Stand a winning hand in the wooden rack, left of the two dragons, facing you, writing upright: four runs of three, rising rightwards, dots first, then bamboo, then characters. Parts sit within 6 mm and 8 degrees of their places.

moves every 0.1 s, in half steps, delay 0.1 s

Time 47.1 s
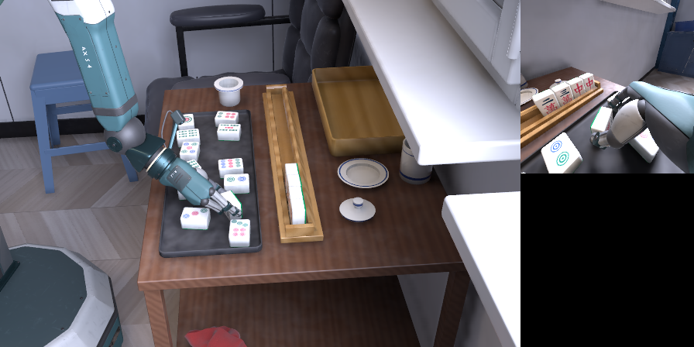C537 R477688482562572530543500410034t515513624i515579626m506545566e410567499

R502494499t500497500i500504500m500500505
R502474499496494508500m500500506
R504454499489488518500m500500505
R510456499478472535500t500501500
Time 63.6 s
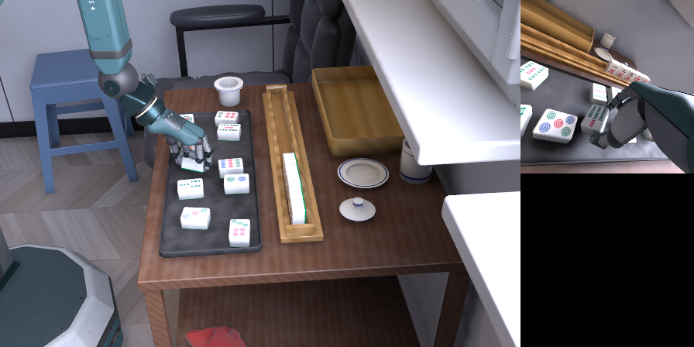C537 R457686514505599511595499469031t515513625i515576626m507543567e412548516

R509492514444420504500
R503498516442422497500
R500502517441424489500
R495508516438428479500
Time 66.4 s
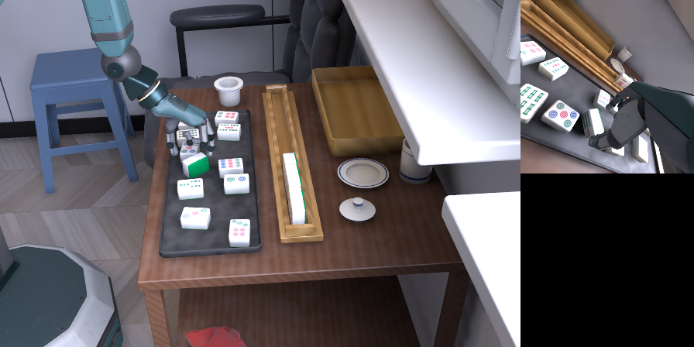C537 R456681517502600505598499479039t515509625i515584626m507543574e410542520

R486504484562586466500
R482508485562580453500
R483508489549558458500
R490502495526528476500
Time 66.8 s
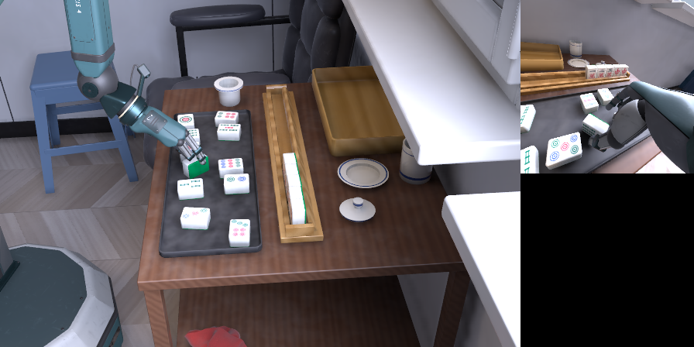C537 R455681515539585536569500428039t515509625i515584626m507543574e412548515

R497500499507508491500
hold
hold
R497508499502502499500t500511500i500490500
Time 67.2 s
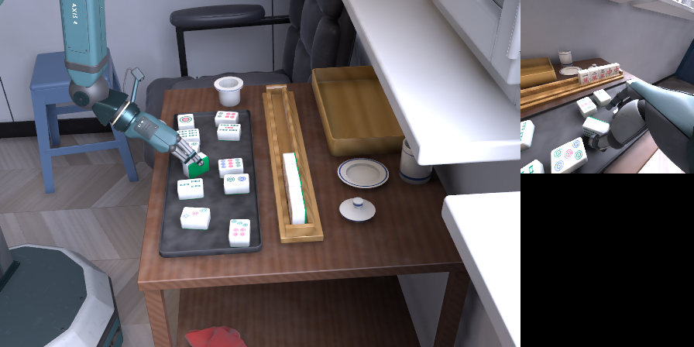C537 R455681515547579539564500423039t515509625i515584626m507543574e413553514

R494516500501502497500i500489500
R496526499t500505500i500494500
R500530500t501504499i501495499
R500534500t500502500i500498500
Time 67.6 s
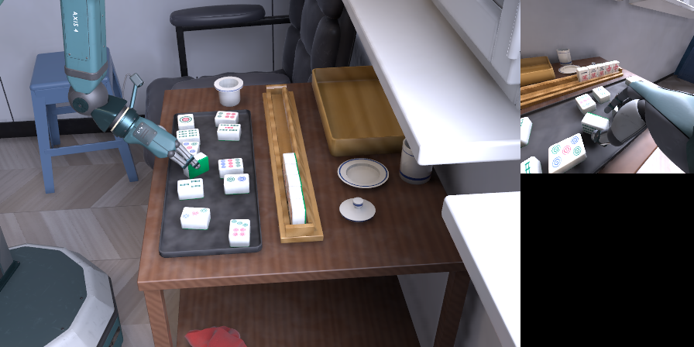C537 R454685515548579539563500422026t515518625i515575626m507543574e413557514

R500532500t500501499i500495499
R499520498t500503499i500494499m500500498
Rt500501500i500501500m500500501
hold
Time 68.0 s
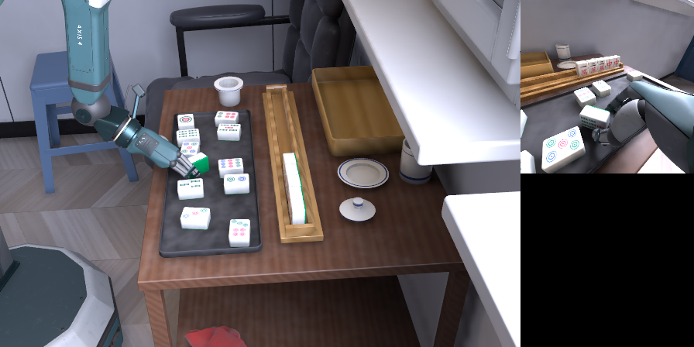C537 R454690515548579539563500423020t515521624i515569625m507543573e414563514

R500500500
Rt500504500i500495500
Ri500495500
Rt500504500i500495500
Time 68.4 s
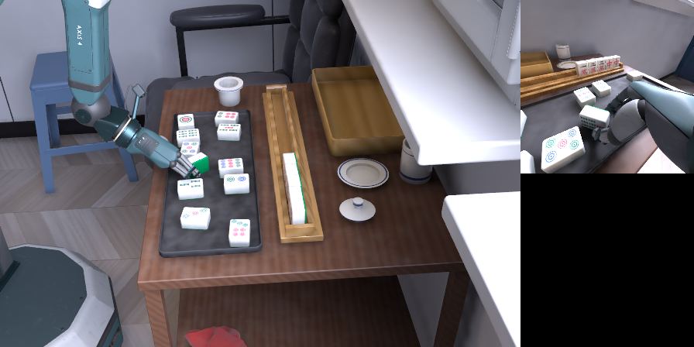C537 R454690515548579539563500423019t515522624i515570625m507543574e414563514

Rt500503500i500495500
Rt500503500i500495500
Rt499503500i500495500
Rt499504500
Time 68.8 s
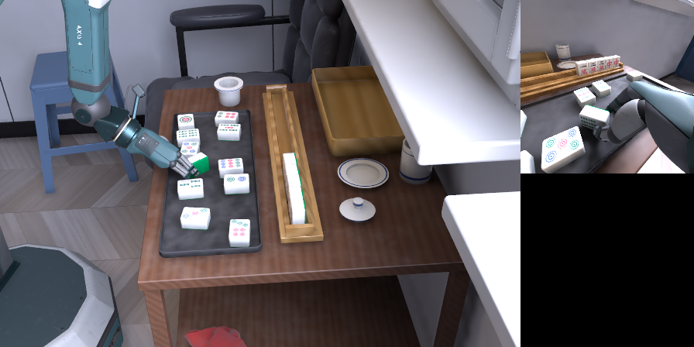C537 R454690515548579539563500423013t515526624i515565626m507543574e414563514

Rt500502500i501496499m500501499
R500498500497496503500t501504499i501494498m500500497
R506484500478478522500
R514470497459454540500t501507499i501494499m500500497
R518466498449438543500t500507499m500500497
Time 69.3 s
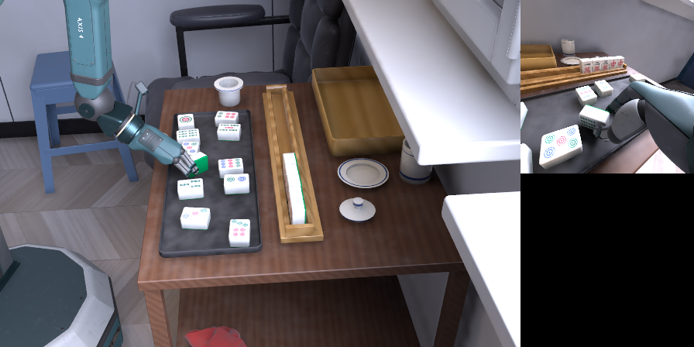C537 R455688514536586535571499430012t516526624i515563625m507543572e414559514

R518472502447430537500m500500497
R516480505446424527500
R515484507445422519500i500493498m500500497
R512488511444422511500
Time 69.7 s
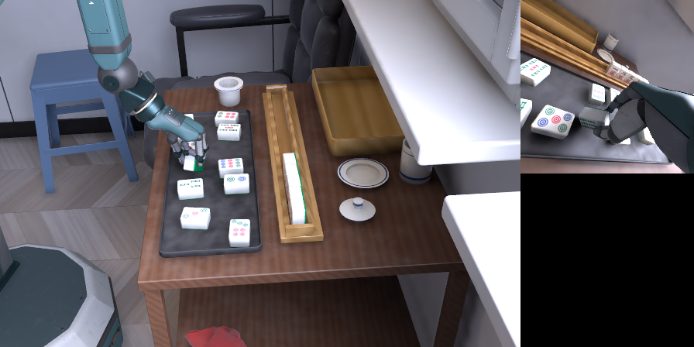C537 R456684513503600506597499474012t515527625i516564626m507543569e411546516

R512492515444422503500
R506498517443424494500
R500504519442428486500
R496508518443436477500
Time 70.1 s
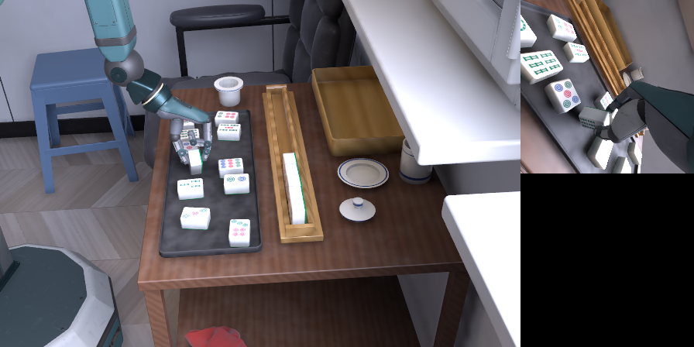C537 R459683515510594469596499529012t515526625i515563626m507543567e411545521

R491512518449446475500
R488514519466466482500
R489512517490488495500
R496508508521518512500
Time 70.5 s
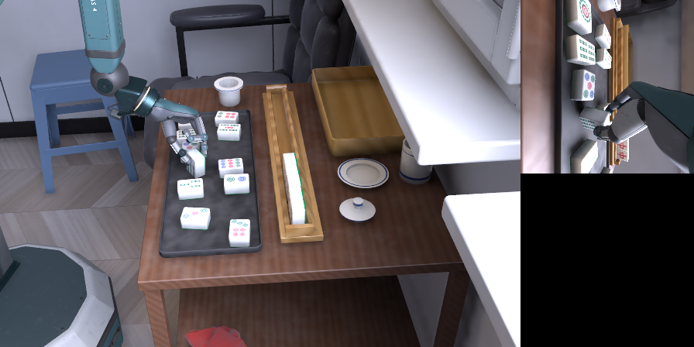C537 R458684518536578450581500558012t515526625i515563626m507543567e414552525

R504500499546544524500
R508496493555558525500t503506499i501494499m500501500
R508496493556564521500
R506498492553568513500
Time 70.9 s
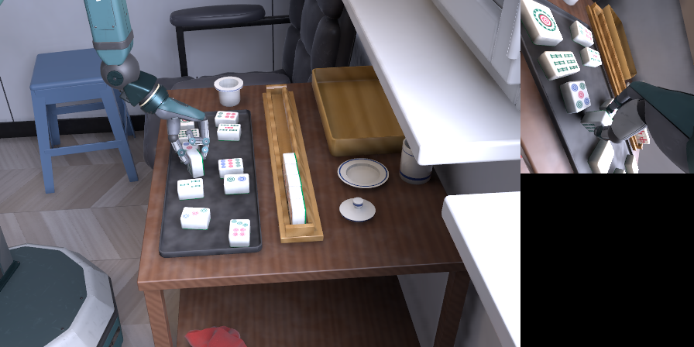C537 R458685518511595469595499531012t514526625i515563626m507544566e413548524

R502500489553570505500
R501500489550570498500
R501496489546566493500
R504470492528542495500
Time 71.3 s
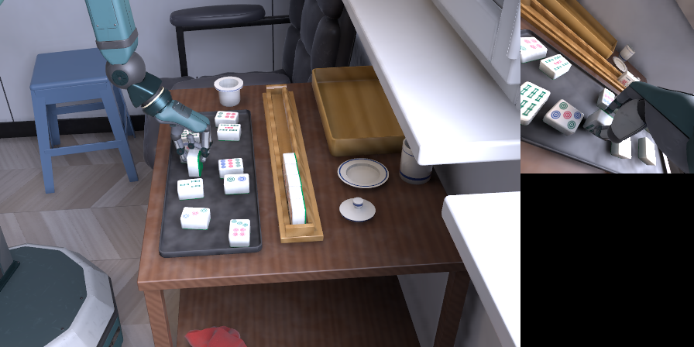C537 R458685518501600504598500481012t516526625i515563626m507544566e412546520

R514444497510512499500
R540446501496492501500
R565470503491484503500
R585488502488480502500
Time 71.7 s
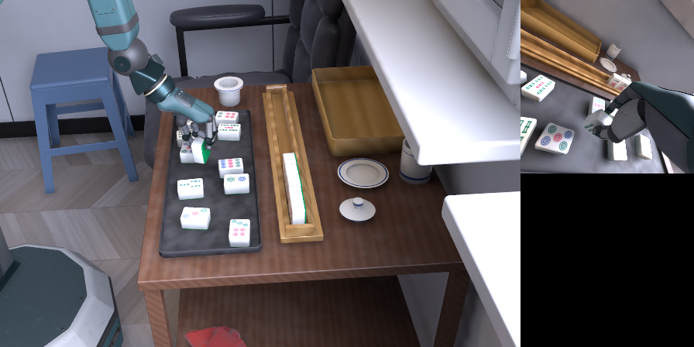C537 R463676518503599510596500473012t516526625i515563626m507544566e409539520

R594496503488478502500
R597496505486478503500
R596498503486478503500
R596498503487478500500
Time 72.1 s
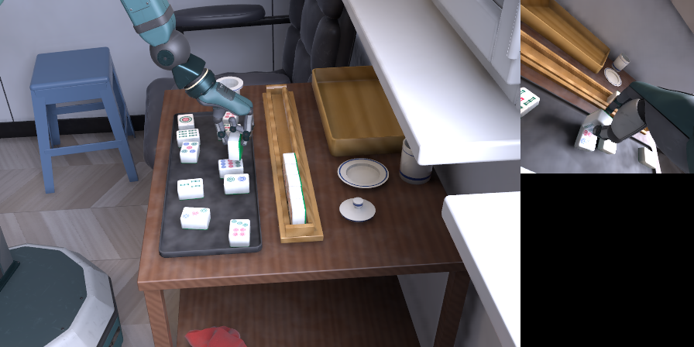C537 R482675518499600501599501488012t516526625i515563626m507544566e411544522

R597498505487478498500
R597498505487478498500
R590500503487480498500
R556500502
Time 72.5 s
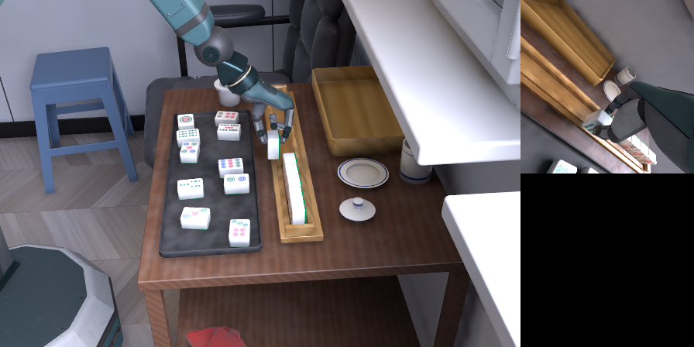C537 R502675519499600491600501504012t516526625i515563626m507544566e414555523

Rt499507498
hold
R500498500499500498500
hold
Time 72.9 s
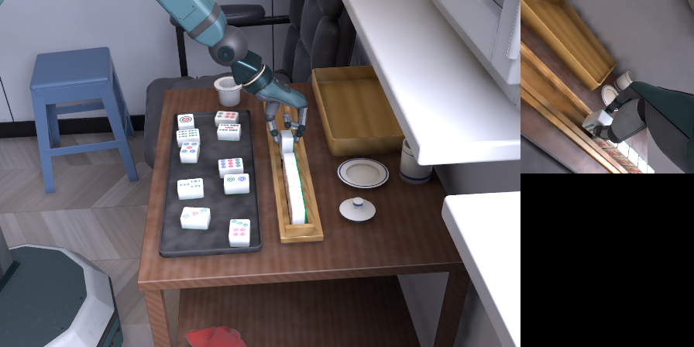C537 R507675519500599489600500507012t516527624i515563626m507544566e415561524

hold
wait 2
R502516495502504499500
R505532490506508500500
R502536489504508501500
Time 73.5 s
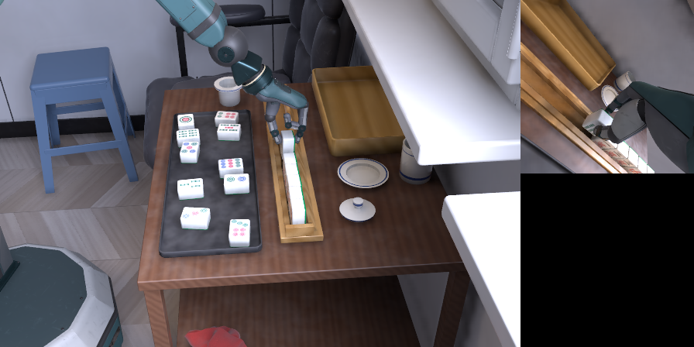C537 R507676519501599489600500506012t515527624i515563626m507544566e415562524

R501526491
hold
R499504498
hold
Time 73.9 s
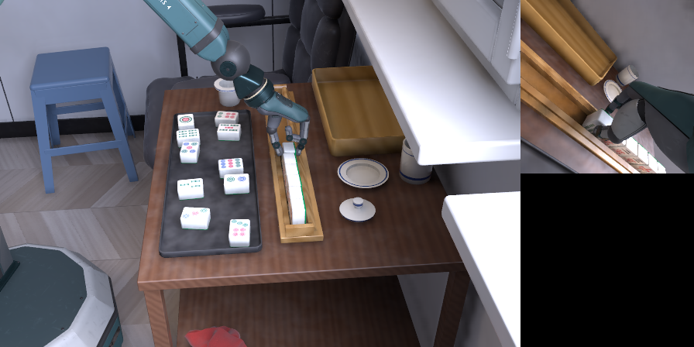C537 R508682517500600491600500502012t515527624i515563626m507544566e416568523

hold
R500500500t501504499i501495498
Rt500501500i500498500
R500498500t500499500i500501500
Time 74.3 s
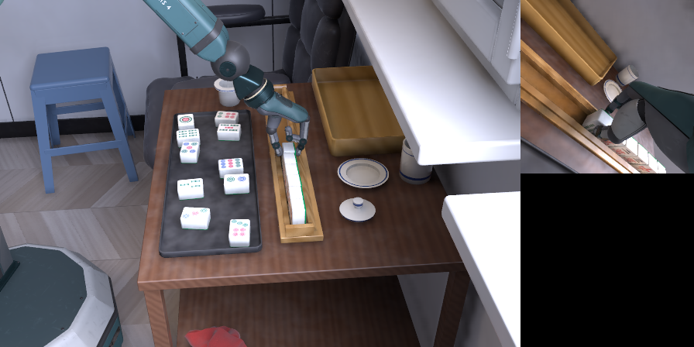C537 R508682517500600491600500502012t516526624i515563626m507544567e416568523

Rt500497500i500503500
Rt500495500i500505500
R498496501t500484499i500518499m500499503
R491474505t500483500i500520499m500498504
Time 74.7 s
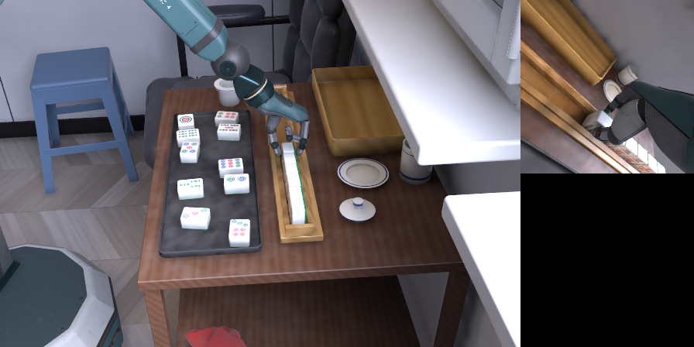C537 R508681517500600491600500502019t515522624i515568626m507544567e416568523

R479456512t500489500i500515499m499500506
R454458526502500499500i500506500
R430478541503498501500m500501503
R412492552503496501500m500500502
